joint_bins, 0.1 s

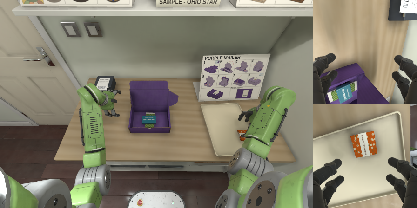R joints 37 0 60 49 127 139 -78, 453 -473 95, 0 1 -100, -98 20 0, 86, tips 18 -51 147, 18 51 147, -18 51 147, -18 -51 147. L joints 9 -7 40 90 152 115 -48, 579 230 138, 49 -10 -87, 87 -5 50, 110, tips 18 63 147, 18 -63 146, -18 -63 146, -18 64 146. Torso joints 744. Base. Head 0 53. Camera 107 -1 762, 60 0 -80, 0 -100 0

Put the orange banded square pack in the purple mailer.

132 133 126 123 130 124 116 175 128 128 128 128 128 128 128 128 128 128 128 128 128 128 128 128 128 128 128 223 128 128 128 128 128 128 128 128 128 128 128 128 128 128 128 128 128 128
